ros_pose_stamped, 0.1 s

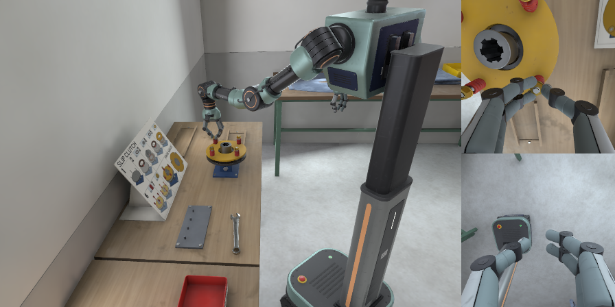R 363 -323 1039, 0 0 -100, 0 -100 0, 22, tips 0 -20 145, 12 19 146, -12 19 147. L 614 300 999, -6 -4 -100, 78 62 -7, 5, tips 0 12 145, 12 -10 146, -12 -10 146. Base. Camera -561 1053 1699, 70 -51 -50, -60 -80 -4
right_pose: {position: {x: 0.3627, y: -0.3225, z: 1.0395}, orientation: {x: -1.000, y: -0.002, z: 0.000, w: 0.002}}
right_gripper: {position: 0.0220}
right_thumb: {thumb_x: 0.0000, thumb_y: -0.0201, thumb_z: 0.1451}
right_index: {index_x: 0.0115, index_y: 0.0187, index_z: 0.1463}
right_middle: {middle_x: -0.0115, middle_y: 0.0192, middle_z: 0.1469}
left_pose: {position: {x: 0.6143, y: 0.3000, z: 0.9994}, orientation: {x: -0.432, y: -0.901, z: 0.031, w: 0.017}}
left_gripper: {position: 0.0052}
left_thumb: {thumb_x: 0.0000, thumb_y: 0.0122, thumb_z: 0.1448}
left_index: {index_x: 0.0115, index_y: -0.0100, index_z: 0.1462}
left_middle: {middle_x: -0.0115, middle_y: -0.0103, middle_z: 0.1463}
base: {forward: 0.0000, left: 0.0000, turn_left: 0.000}

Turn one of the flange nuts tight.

right_pose: {position: {x: 0.3624, y: -0.3222, z: 1.0397}, orientation: {x: -1.000, y: -0.002, z: 0.000, w: 0.001}}
right_gripper: {position: 0.0219}
right_thumb: {thumb_x: 0.0000, thumb_y: -0.0197, thumb_z: 0.1447}
right_index: {index_x: 0.0115, index_y: 0.0180, index_z: 0.1458}
right_middle: {middle_x: -0.0115, middle_y: 0.0189, middle_z: 0.1466}
left_pose: {position: {x: 0.6147, y: 0.2994, z: 0.9983}, orientation: {x: -0.602, y: -0.798, z: 0.028, w: 0.023}}
left_gripper: {position: 0.0000}
left_thumb: {thumb_x: 0.0000, thumb_y: -0.0031, thumb_z: 0.1375}
left_index: {index_x: 0.0115, index_y: 0.0031, index_z: 0.1408}
left_middle: {middle_x: -0.0115, middle_y: 0.0031, middle_z: 0.1408}
